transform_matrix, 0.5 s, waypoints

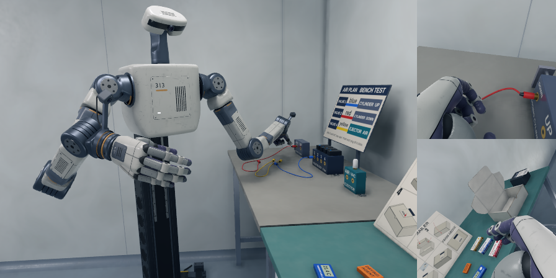R 588 -220 294, 22 92 -31, 97 -24 -3, 96, tips 15 -12 123, 21 106 124, 4 106 125, -13 107 122, -28 104 102. L -42 821 82, 6 60 -80, 100 -9 1, 16, tips 17 -25 107, 17 -68 107, 7 -43 74, -10 -40 66, -21 -39 60. Base. Camera 1140 -496 442, -83 53 -18, 55 83 -4
right matrix: 0.104 0.969 0.224 0.588 0.291 -0.245 0.925 -0.220 0.951 -0.031 -0.307 0.294; gripper: 0.096; thumb: 0.015 -0.012 0.123; index: 0.021 0.106 0.124; middle: 0.004 0.106 0.125; ring: -0.013 0.107 0.122; little: -0.028 0.104 0.102
left matrix: 0.062 0.996 0.065 -0.042 0.796 -0.088 0.599 0.821 0.602 0.015 -0.798 0.082; gripper: 0.016; thumb: 0.017 -0.025 0.107; index: 0.017 -0.068 0.107; middle: 0.007 -0.043 0.074; ring: -0.010 -0.040 0.066; little: -0.021 -0.039 0.060
base: 0.000 0.000 0.000

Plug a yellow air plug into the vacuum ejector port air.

right matrix: 0.104 0.969 0.224 0.588 0.290 -0.244 0.925 -0.220 0.951 -0.031 -0.307 0.294
left matrix: -0.271 0.960 -0.073 0.000 0.860 0.276 0.429 0.731 0.432 0.053 -0.900 0.045; middle: 0.007 -0.044 0.073; ring: -0.010 -0.040 0.065
